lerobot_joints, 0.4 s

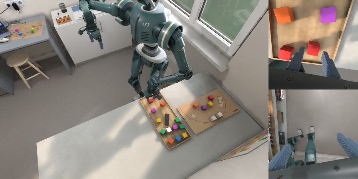R joints 103 62 -87 127 -76 98 -114, 348 -229 355, 0 0 -100, 0 -100 0, 110. L joints -12 30 -5 123 29 -104 87, 293 289 62, 0 0 -100, 91 -40 0, 42. Torso joints 484. Base. Camera 763 606 1050, -37 -40 -83, -70 72 -3
{"right_j1.pos": 103.0, "right_j2.pos": 61.7, "right_j3.pos": -86.9, "right_j4.pos": 126.8, "right_j5.pos": -76.2, "right_j6.pos": 97.8, "right_j7.pos": -113.8, "right_grip.pos": 100, "left_j1.pos": -12.1, "left_j2.pos": 30.3, "left_j3.pos": -5.4, "left_j4.pos": 123.3, "left_j5.pos": 28.9, "left_j6.pos": -104.4, "left_j7.pos": 87.0, "left_grip.pos": 38, "t1.pos": 484.1, "forward.pos": 0.0, "left.pos": 0.0, "turn_left.pos": 0.0}

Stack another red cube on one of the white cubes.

{"right_j1.pos": 103.0, "right_j2.pos": 61.7, "right_j3.pos": -86.9, "right_j4.pos": 126.7, "right_j5.pos": -76.2, "right_j6.pos": 97.8, "right_j7.pos": -113.8, "right_grip.pos": 100, "left_j1.pos": -12.1, "left_j2.pos": 29.9, "left_j3.pos": -5.8, "left_j4.pos": 122.5, "left_j5.pos": 28.4, "left_j6.pos": -103.5, "left_j7.pos": 86.9, "left_grip.pos": 38, "t1.pos": 484.1, "forward.pos": 0.0, "left.pos": 0.1, "turn_left.pos": 0.0}
